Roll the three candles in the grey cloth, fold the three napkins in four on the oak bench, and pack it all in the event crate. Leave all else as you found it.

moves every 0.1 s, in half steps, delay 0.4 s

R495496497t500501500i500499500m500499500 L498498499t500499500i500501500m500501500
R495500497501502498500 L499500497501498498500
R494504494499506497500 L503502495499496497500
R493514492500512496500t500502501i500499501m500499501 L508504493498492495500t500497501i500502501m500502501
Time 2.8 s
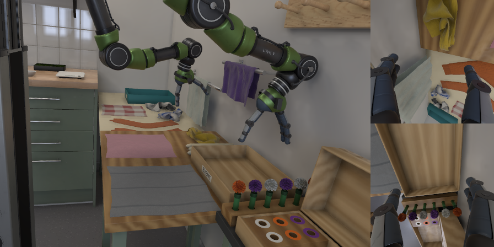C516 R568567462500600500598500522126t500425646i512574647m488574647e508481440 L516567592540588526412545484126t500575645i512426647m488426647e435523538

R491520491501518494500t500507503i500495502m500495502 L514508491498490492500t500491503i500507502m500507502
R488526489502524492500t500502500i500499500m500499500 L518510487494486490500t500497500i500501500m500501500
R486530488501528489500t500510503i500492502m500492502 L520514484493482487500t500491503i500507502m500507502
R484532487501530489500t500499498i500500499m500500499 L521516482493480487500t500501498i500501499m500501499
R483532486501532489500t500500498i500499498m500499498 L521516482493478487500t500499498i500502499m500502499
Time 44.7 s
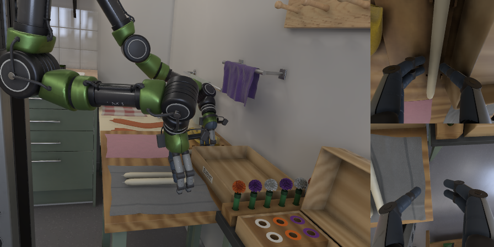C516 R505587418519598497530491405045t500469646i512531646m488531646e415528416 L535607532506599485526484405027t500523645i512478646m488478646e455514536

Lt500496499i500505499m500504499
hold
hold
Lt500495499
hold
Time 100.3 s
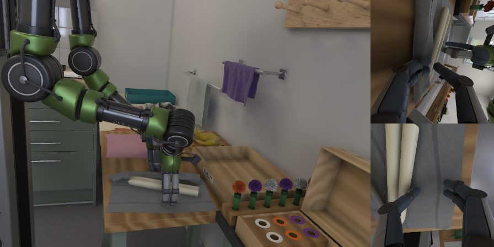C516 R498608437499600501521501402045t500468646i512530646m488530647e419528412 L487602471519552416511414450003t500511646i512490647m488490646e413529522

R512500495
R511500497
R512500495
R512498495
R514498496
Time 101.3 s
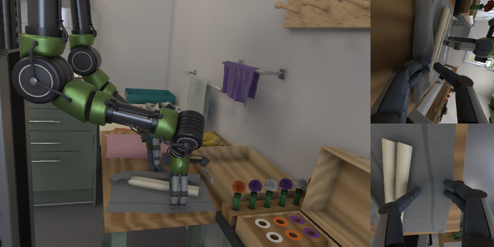C516 R504608434499600500521501402045t500468646i512530646m488530647e424529413 L487602471519552416511414450003t500511646i512490647m488490646e412529522

R512498502
R512500504
R508500506
R506500510
R504500514
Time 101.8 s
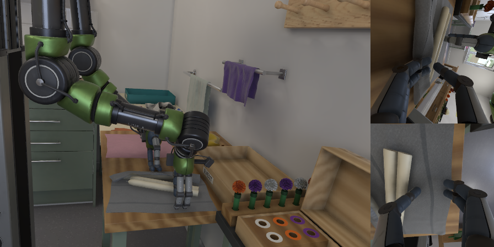C516 R507608434499600500521501402045t500468646i512530646m488530647e428529413 L487602471519552416511414450003t500511646i512490647m488490646e412529522

R501500514
R499498515
R497498514
R495498513
R495500513
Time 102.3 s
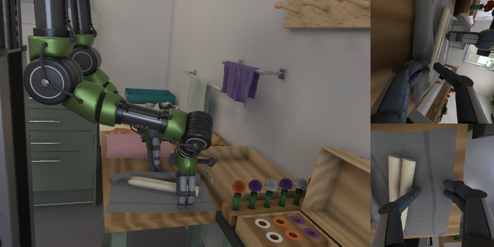C516 R509609436499600500521500402045t500468646i512530646m488530647e430529413 L487602471519552416511414450003t500511646i512490647m488490646e412529522

R495500513t500499500
R495500513
R495498513
R495498513
R497498514
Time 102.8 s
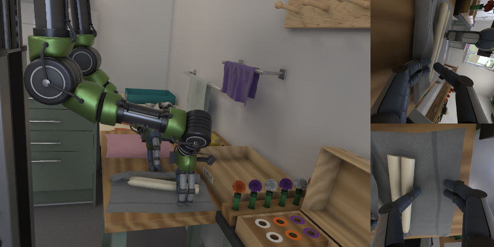C516 R508609439499600500521500402044t500469645i512530646m488530647e430529413 L487602471519552416511414450003t500511646i512490647m488490646e412529522

R497500514
R495500513
R496498512
R495498509
hold
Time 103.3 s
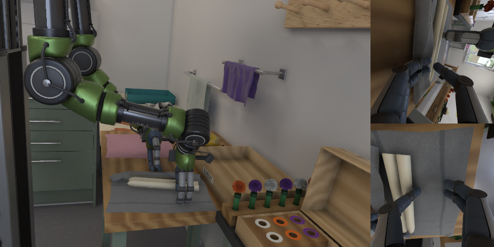C516 R508609442499600500521500402045t500468645i512530646m488530647e429529413 L487602471519552416511414450003t500511646i512490647m488490646e412529522

R498500504
hold
hold
hold
R498498499
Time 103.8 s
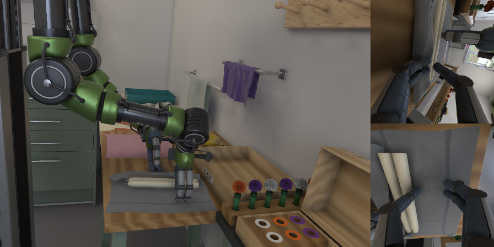C516 R507609444499600500521500402045t500468645i512530646m488530647e429529413 L487602471519551416511414450003t500511646i512490647m488490646e412529522

Rt500501500 L498498499502500501500i500499500
R500496496 L498498499506500501500
R499496493i500499500 L497498496511502501500t500502500i500498500m500498500
R501494489 L497496496515502501500
R501494489 L500494496517502502500
R502494488499498497500t500501500m500498499 L498494495517502502500t500503500i500497500m500497500
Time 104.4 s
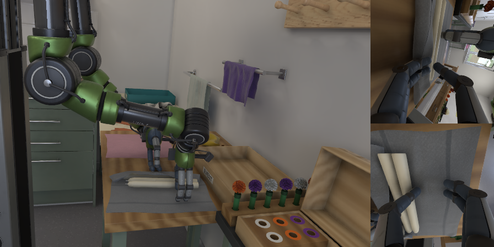C516 R507609444499600500521501402045t500468645i512530646m488530647e429529413 L487602471519552417511414450003t500511646i512490647m488490646e412529522

R502494488t500504499i500497500m500496499 L498494495517502502500
R502494488t500501500i500499500m500499500 L498496495520500501500
R502492488 L498496495521500502500
R502492488t500502500i500499500m500499500 L499496493521500502500t500502500i500498500m500498500
R502492488t500505499i500496499m500496499 L499496493520500504500
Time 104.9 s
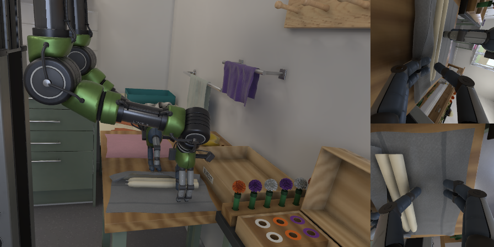C516 R508608442500600500522500402043t500469645i512530646m488530647e429529413 L487602471517561422512420441008t500513646i512488647m488488646e407529521

R504492488t500501500i500499500m500499500 L499498493520500504500
R504492488 L501498494522500505500t500503500i500497500m500497500
R504492488t500499501i500500501m500500501 L499498493524500506500t500502500
R504492488 L499496493524500506500
R503490490t500501500i500499500m500499500 L498496492527500505500t500501500
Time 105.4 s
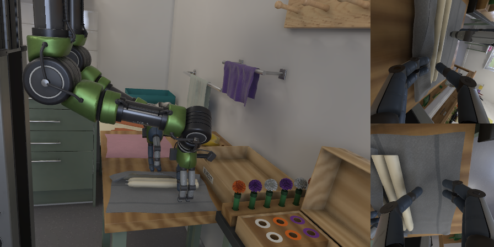C516 R509606440500600500522500402037t500473645i512527646m488527646e429529413 L487602470515572433513431429014t500516646i512485647m488485646e402529521

R503490490i500499500 L498498490528500506500
R503490490t500501500i500499500m500498500 L498498490530500507500
R505490491502500501500t500504499i500496499m500496499 L500498491530500507500
R505490491t500502500i500497500m500498500 L499500493531500505500t500501500m500499500
R504488493504500500500t500503499i500497499m500497499 L499500493533500506500
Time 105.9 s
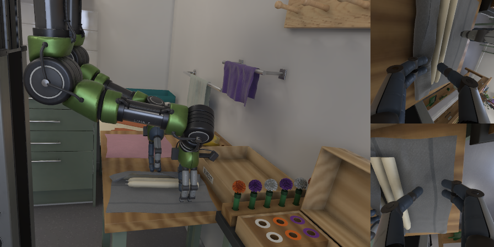C516 R510605437500600500522500402036t500473646i512526647m488526647e430529413 L487602468512584447516445418019t500518646i512482647m488482647e400529522

R504488493506500501500t500501500i500499500m500499500 L499502493533500506500
R506488492506500501500t500502500i500499500m500498500 L499502493533500506500
R506490492506500501500t500505499i500496499m500496499 L498504495532500508500
R506490494508500502500t500501500i500499500m500499500 L500504496534500509500t500499500
R507488495510500503500t500505499i500496499m500496499 L500504496535500507500
